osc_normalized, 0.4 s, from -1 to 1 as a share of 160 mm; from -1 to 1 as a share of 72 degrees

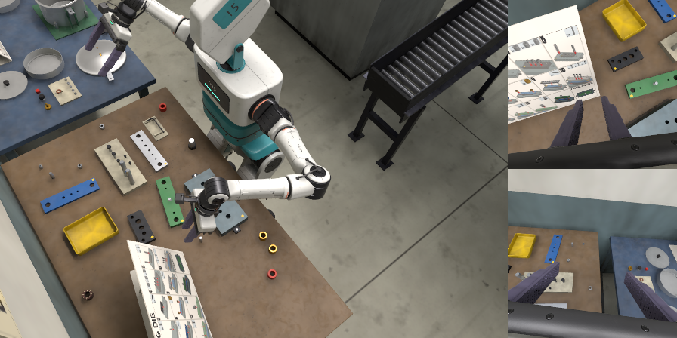R 445 -281 384, 68 -7 -73, -10 -99 0, 128. L 497 386 226, 34 -13 -93, -38 -93 -1, 36. Base. Camera 693 858 1453, -35 -38 -86, -80 59 7

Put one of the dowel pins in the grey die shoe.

[0.000, 0.000, 0.000, 0.000, 0.000, 0.000, -1.00, -0.214, -0.102, -0.526, 0.060, 0.146, -0.052, 0.43, 0.000, 0.000, 0.000]
